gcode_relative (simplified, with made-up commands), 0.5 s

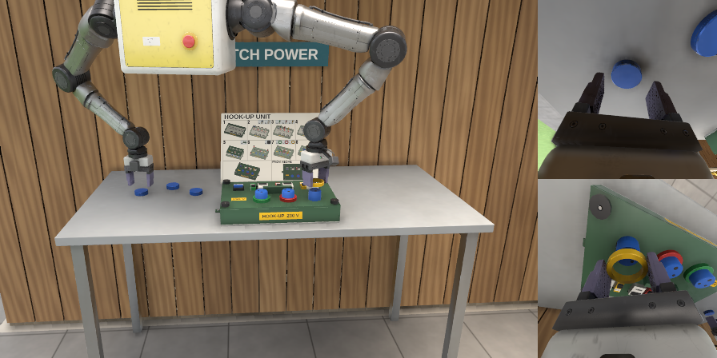R 95 -409 128, -1 0 -100, -73 68 0, 56. L 186 260 49, 0 0 -100, 4 -100 0, 66. Base. Camera -1295 -496 614, 93 16 -33, 17 -98 0

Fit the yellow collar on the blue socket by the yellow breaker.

T1 G91 G1 X-1.5 Y-0.1 Z-17.2 A-0.2 B-0.5 C0.0 S46.3
